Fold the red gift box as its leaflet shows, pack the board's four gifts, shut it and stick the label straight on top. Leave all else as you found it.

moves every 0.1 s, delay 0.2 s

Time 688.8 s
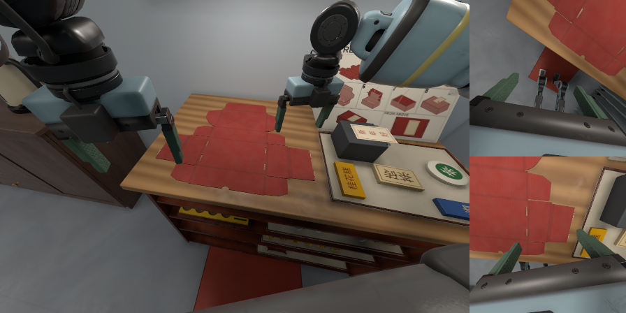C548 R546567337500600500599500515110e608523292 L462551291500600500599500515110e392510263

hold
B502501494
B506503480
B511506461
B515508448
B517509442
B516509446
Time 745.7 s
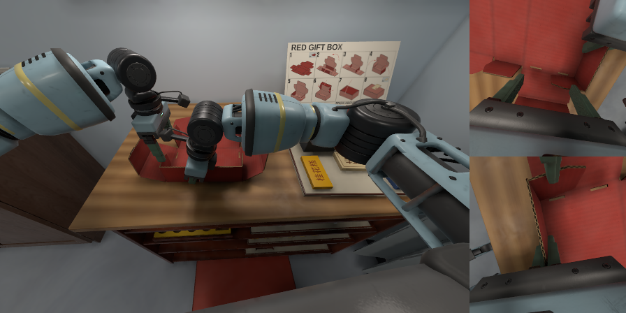C548 R470599315467595500500499600002e564545306 L450584333500600499501499400091e400536275

L498482525
L499491542
L500499545
L500503539
L500506533
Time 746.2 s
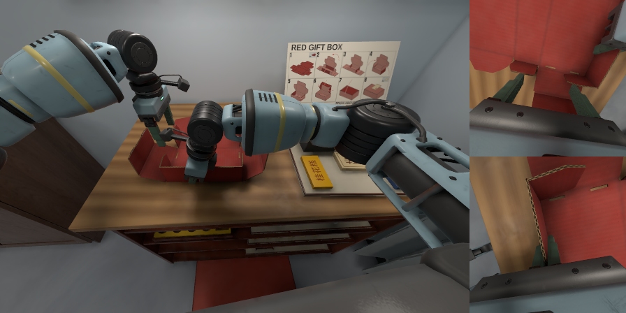C548 R470599315467595500500500600003e564545305 L449578345500600500501500400091e407533279

L500519523
L500533513
L499542506e503518501
L500540502
L500526501
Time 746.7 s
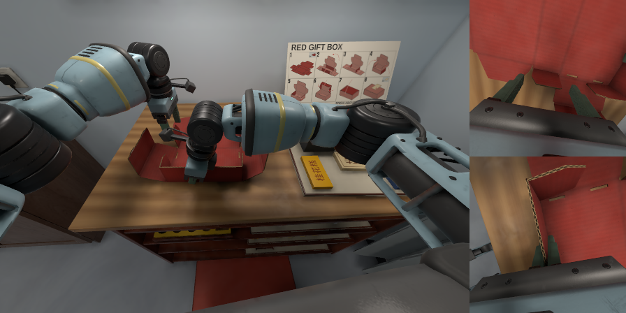C548 R470599315467595500500500600003e564545305 L449590358500600500501500400091e425538285

L499510501
hold
hold
hold
L500493494
L500486487
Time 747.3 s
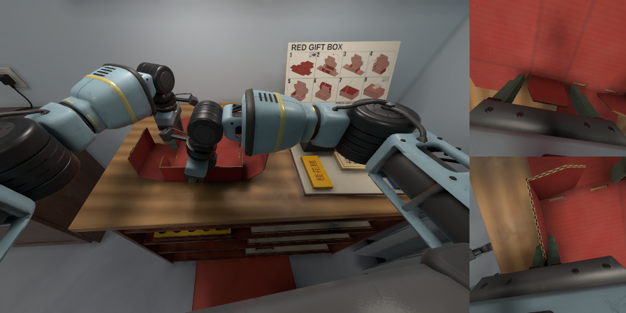C548 R470599315467595500500500600003e564545305 L449597358500600500501500400091e424541285

L499482484
L500482484
L501484483
L500487480
L500490477e481493493
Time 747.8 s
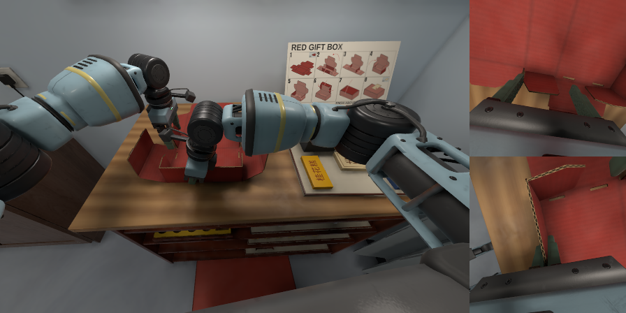C548 R470599314467594500499500600003e564545305 L449590352500600501501501400092e415538282

L500494475e481494492
L500498474e482499492
L500501474e482501491
L500506474e483504491
L499510476e486504492
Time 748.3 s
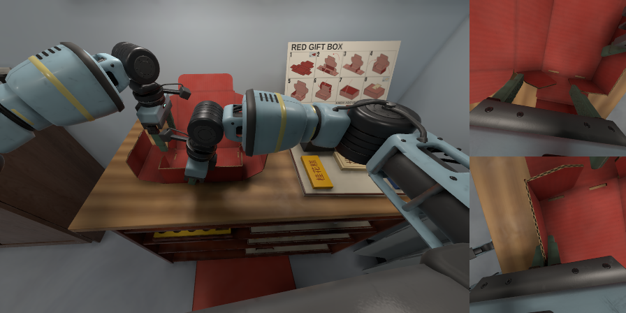C548 R470599314467594499498500600003e564545306 L449583342500600503501503400092e404535277

L499513483
L499514492
L500514498
L499514500
hold
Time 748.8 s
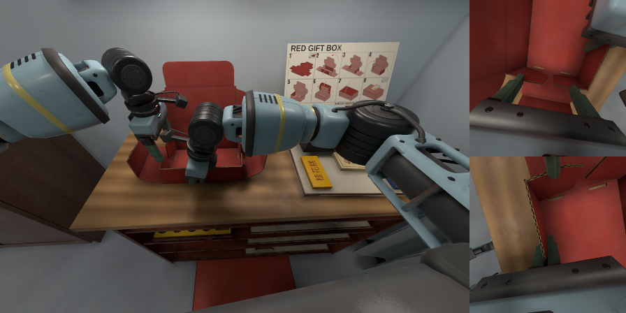C548 R470600315467594499498500600003e564546306 L449583333500600504501504400091e397536274

hold
L499512499495498500496
L499510499495497500491
L499510498496498500500
L499509498496499500496
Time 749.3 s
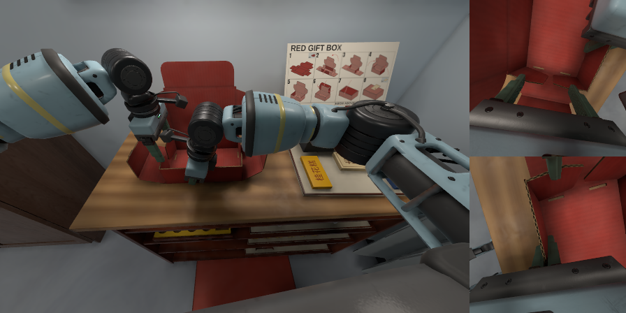C548 R469599315467594499498500600003e564546306 L449583332500600504503504400081e397536274

L498509498
L498509498497500500496
L498510498
L498509498
hold
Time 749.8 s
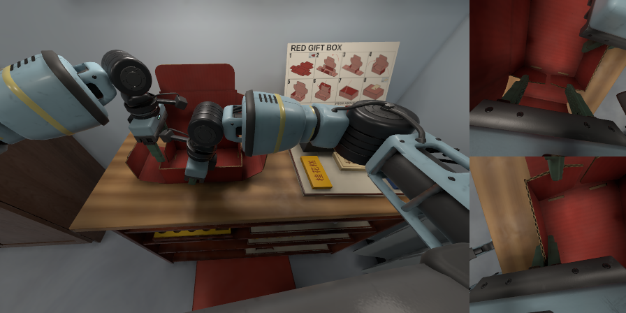C548 R469599315467594499498500600003e564546306 L449584331500600502504502400073e397536274

hold
hold
R500504503500501499522
hold
hold
hold
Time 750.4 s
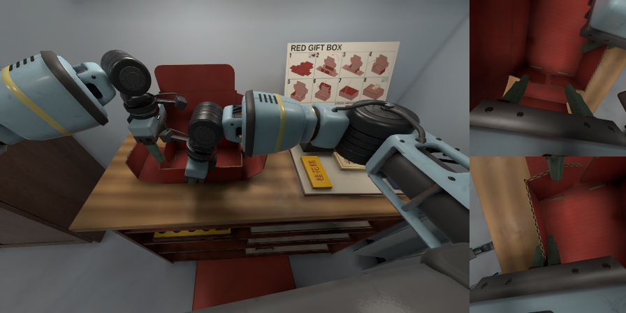C548 R469599314467594499498500600006e564546306 L449584331500600501504501400073e396536273

R500489504
R500462504
R501440502500502500500e502465500
R504434501500503500500
R518446506498511500505
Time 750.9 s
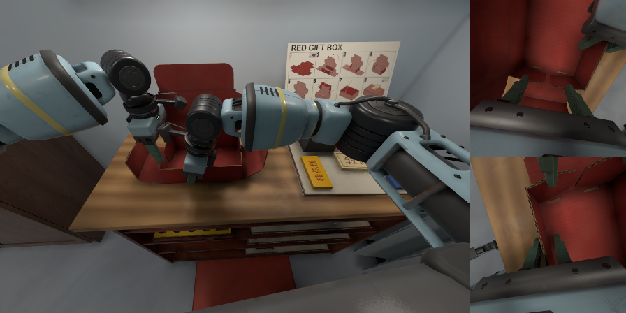C548 R470592315468595500499500600025e564542306 L449584330500600501504501400073e396536273

R538467513496525499500 L500510500
R554483518494535499505e548487495
R560491519494539499500e553490491
R562493519494540499505e552493488
R561494519494539499500e547495486
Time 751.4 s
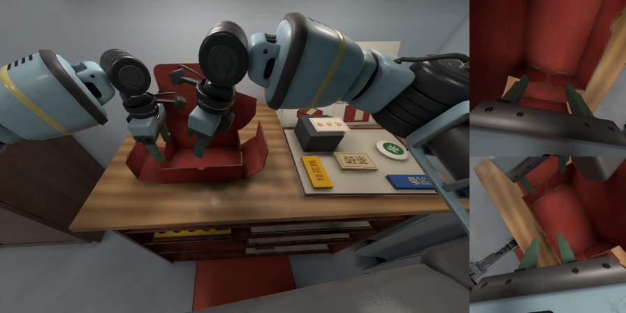C548 R484568319469595506532505595035e576528304 L449584330500600501504501400073e396536273

R561494519493540499505e543494484
R561494519493540499500e540494482
R561495519494539500506e537496481
R559498519494538500500
R546508516494530503510
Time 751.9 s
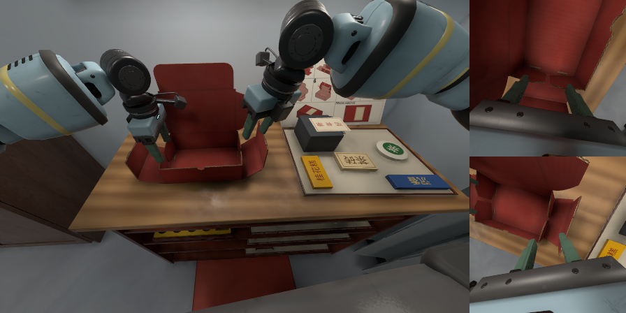C548 R517564329478596515587513547045e601524296 L449583330500600501504501400073e396536273

R526524513496517507500
R510535511498506509509
R502538510499501510500
R499529507500500508500e510515494
R499515504500500504500
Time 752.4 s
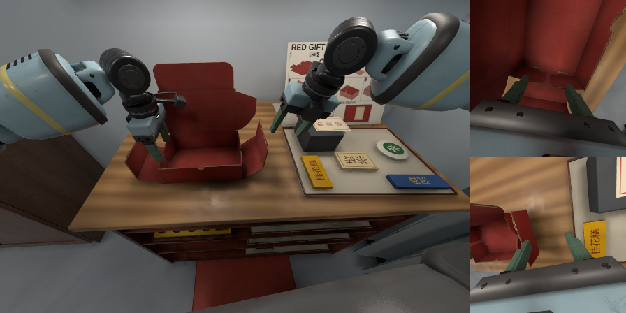C548 R538572336476596516597524504070e616531288 L449583330500600501504501400073e396536273

hold
hold
hold
hold
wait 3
R486505502499499511500
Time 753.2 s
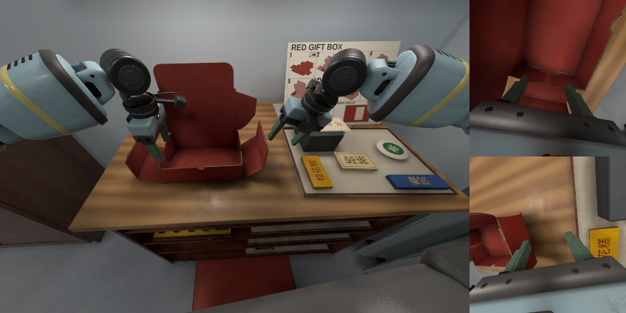C548 R538580338469594516595531504070e618535287 L449583330500600501504501400073e397536273

R473508502499498522500
R469509501498499525500
R468507500498499524500
R469507499499500521500
R471507499499500517497
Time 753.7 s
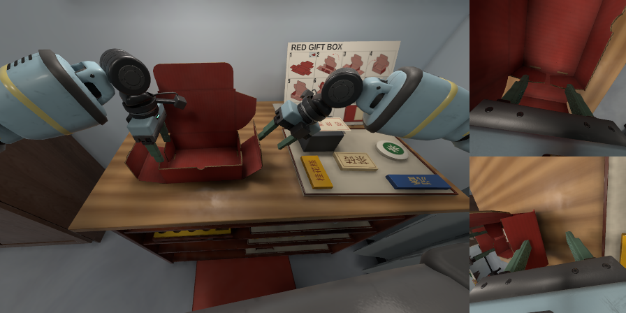C548 R527582338443581514582556505070e620541286 L449583330500600501504501400073e396536273

R473505499e491507507
R474504499500500501489
R477499499501500495500
R479498499500500491500
R480496499501500489500
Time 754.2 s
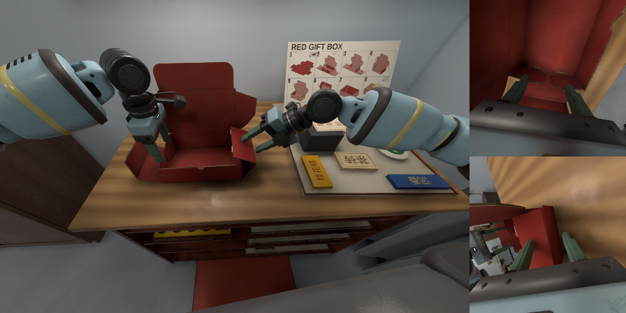C548 R512584338430570513571571504057e617547288 L449583330500600501504501400073e397536273

R480498499501500488500
R481500500501500487500
R484502500501500486496
R491504500504502485500e474480511
R497505501508503484497
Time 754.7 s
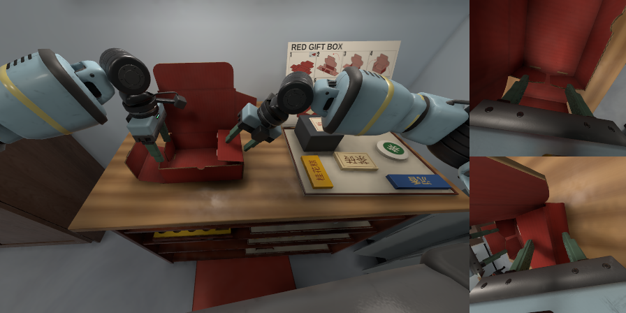C548 R502583337446583514584554506056e603541297 L449583330500600501504501400073e397536273

R498506501510503484500
R498506500510503484496
R499507500511503484500
R499507500512502485496
R500508501512502486500
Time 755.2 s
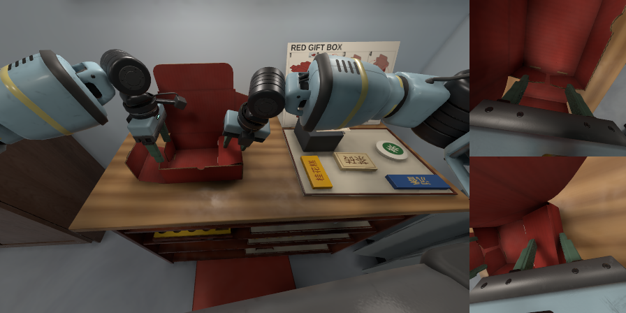C548 R501585337474592530597525506046e591532301 L448584331500600501504501400073e396536273

R500509501511501487497
R501512500509501492500e486496502
R501517500507500496500
R502519500505500498500
R502518501505500499489
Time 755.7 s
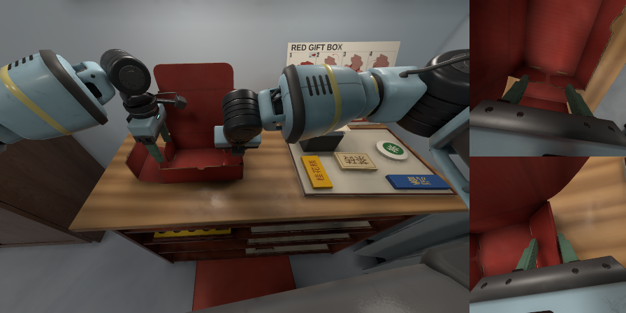C548 R502589337495587549600502506040e580527303 L449583330500600501504501400073e397536273

R504511501503500499500
R504506500500500500490
R507503501499500500489
R506503501500500500490
R505503501500500499490
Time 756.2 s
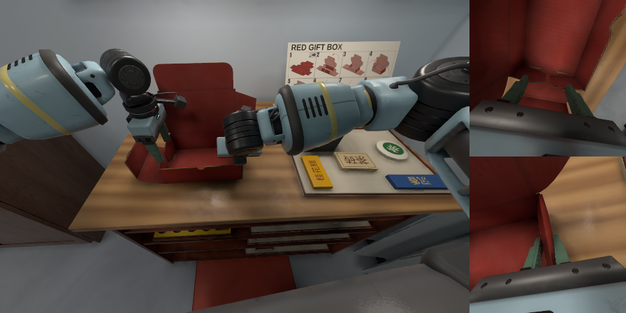C548 R504594337496584555600500506020e581529304 L449583330500600501504501400073e397536273

R503502501499500499492
R502502501499500500493
R500501501499500500495
R500501501500500499495
hold
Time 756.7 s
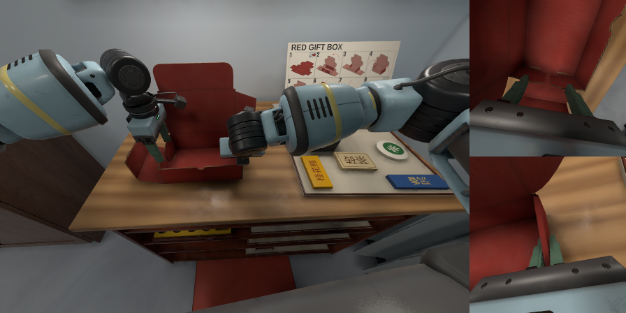C548 R505594337496584555600500507009e582530304 L449583330500600501504501400073e397536273

hold
hold
hold
hold
hold
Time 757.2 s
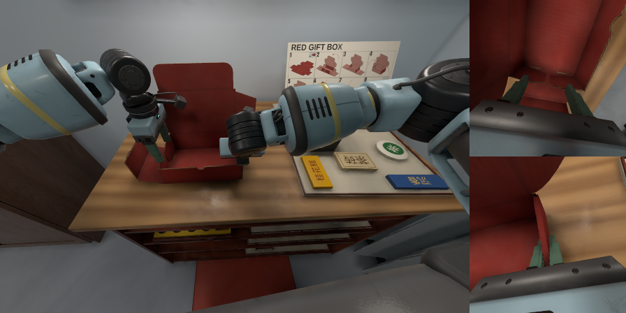C548 R505594337497584555600499507008e581530304 L449583330500600501504501400073e397536273

R500507501500500501508
R500513501
R500518501499500500500e498505501
R500521501498500499508e495508502
R500521501e498511501 Le499503500
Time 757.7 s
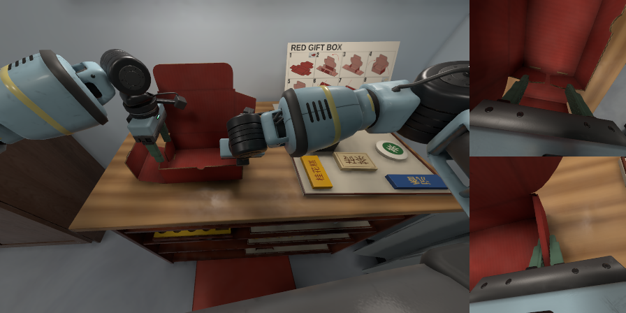C548 R505595337496583556600500506009e582530304 L449584331500600501504501400073e397536274

R500523501499500501519e500511501
Re498509501
hold
hold
R502518503504500498500
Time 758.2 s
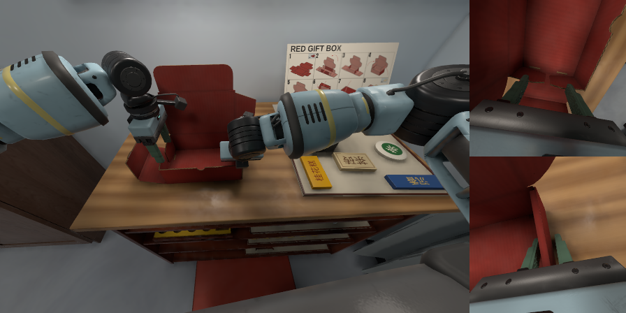C547 R505598337495585552600502507028e581531304 L449584331500600501504501400073e397535274

R503518503504500495500
R505519503504500492500
R506519504504500491500
R506519504505500491500
R505519504505501493500
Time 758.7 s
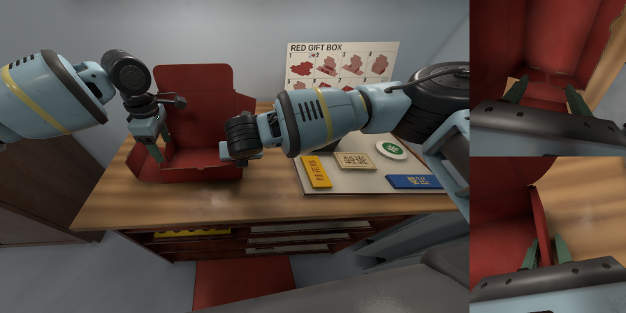C548 R506598337500586551600495507028e580531305 L449584331500600500504500400073e397535274

hold
hold
R500516504504501501496 L497484501500496500500
R498512505504500504492 L493461500500491499492
R497509505504501505500 L485462500501479496500
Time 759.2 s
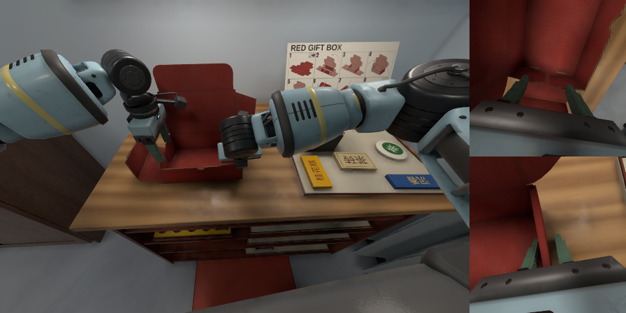C548 R507598337505586552599490507027e577530305 L448583330500600500505500400073e397535274

R497507506504501505493 L476483499501467494489e479493484
R497505506504501504500 L469496499501459493500e474497480
R498505505503501503494 L468499499501456493492
L468500498500455493500
R500506502502500500495 L467500498501455493492
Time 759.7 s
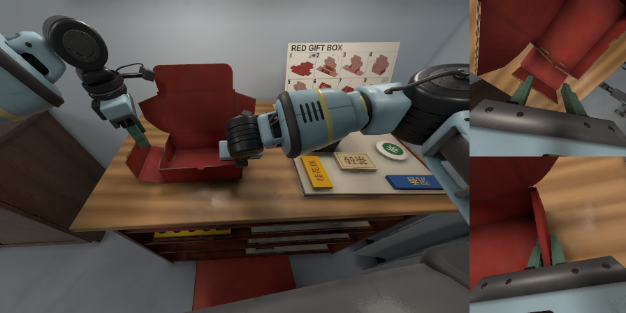C548 R505598337497585553600499507010e581531304 L437571329507600504555499417050e389531267

R500506502502500500495 L467501498501456493500
R501506502502500500495 L469502499501458492496e479502476
L472510501500461491500
L477520504500467491503
L488533508500481491500
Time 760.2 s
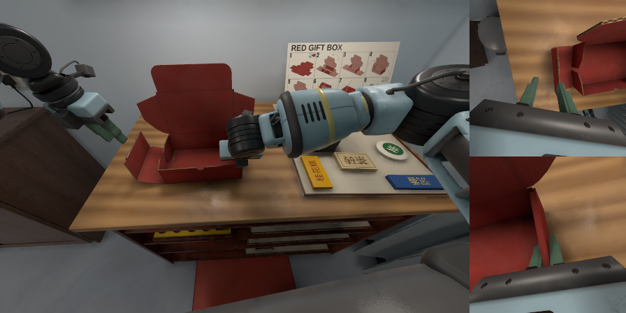C548 R505597337496585553600500507009e581531304 L420571328514598515598489483037e377532255

L498538510500493491500
L501526508
L501510503500500498500
L500501501
hold
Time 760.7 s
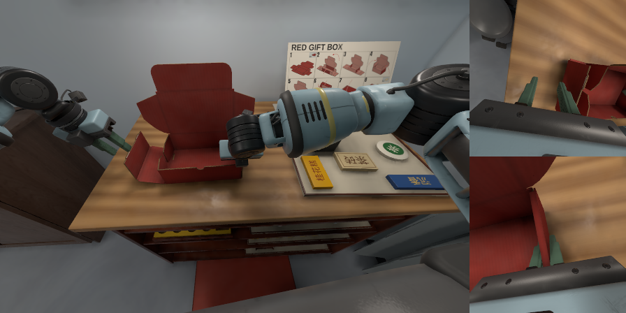C548 R505597337496585553600500507009e581531304 L416585331523596519597476507040e373541250

hold
hold
L510508499501499487513
L521514499502498475516e491519485
L526515500502499471500e493522487
L528511502503500473500e497523492
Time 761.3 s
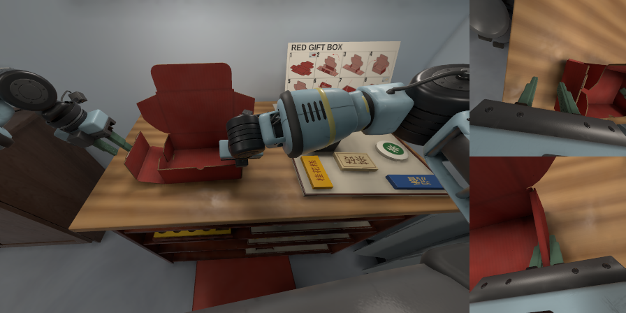C548 R505597337496585553600500507009e581531304 L418586331529594520595469507045e372542249

L529508503503500476500e500522496
L527505503502500480500e502518499
R501506502502501500500 L525499503501500488500
L523494502
L522490502499500503500
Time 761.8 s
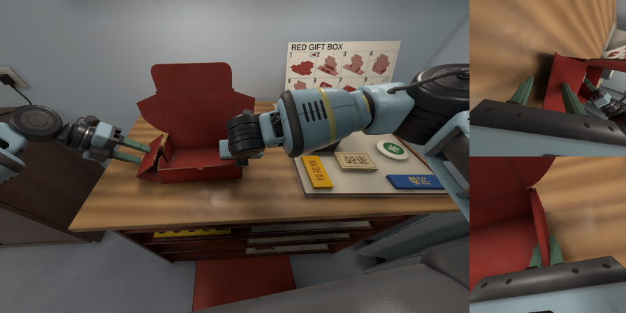C548 R505597337496585553600500507009e581531304 L433591331569568524569428506056e371554245

L520488502499500506500
L519488503499500508500
L518491502499500510500
L518494502499500511500
L518497502499500511500
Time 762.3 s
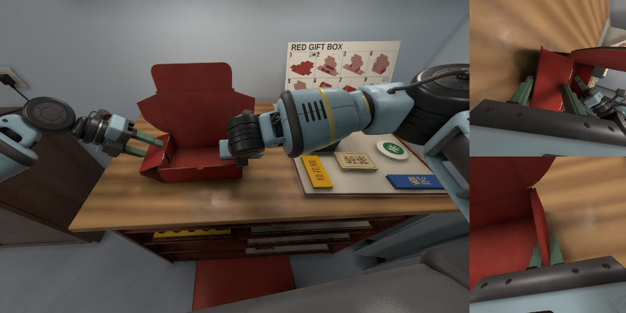C548 R505597337496585553600500507009e581531304 L444585332564573523574433507056e374549252

L517500502499500511500e512486516
L515502502500500512497e512485515
L510504502502499514500
L504505501505497516497
L501506501506496517500
